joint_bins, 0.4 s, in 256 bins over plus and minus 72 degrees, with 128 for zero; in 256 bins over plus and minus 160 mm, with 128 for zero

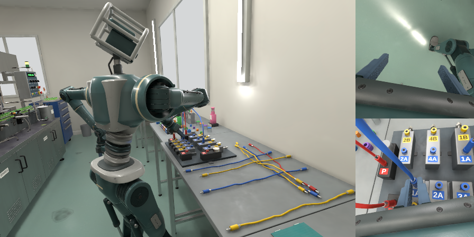R joints 84 -3 -113 93 44 -88 122, 470 46 937, 65 -18 -74, -26 -97 0, 12. L joints 73 104 -146 127 -149 36 -128, 89 404 791, 0 -2 -100, 0 -100 2, 110. Torso joints 472. Base. Camera -429 -783 1332, 70 67 -22, 68 -73 -6

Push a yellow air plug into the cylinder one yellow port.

128 128 128 128 128 128 128 54 128 128 128 128 128 128 128 255 128 128 128 128
